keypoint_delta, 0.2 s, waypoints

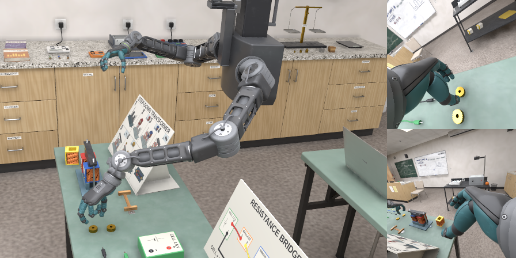R -324 677 2092, 11 69 -71, -89 -25 -38, 69, tips 15 5 124, 21 88 126, 4 89 125, -12 89 122. L -274 964 1316, -2 100 -2, 76 3 65, 48, tips 15 -16 124, 24 -78 125, 6 -78 125, -10 -40 66. Base. Camera 1024, 3 42 91, 100 -8 0

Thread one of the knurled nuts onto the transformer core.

R500500500496499498504501502t500500500i500500500m500500500 L499519500495500495505501504t500496500i500502500m500502500r500500500
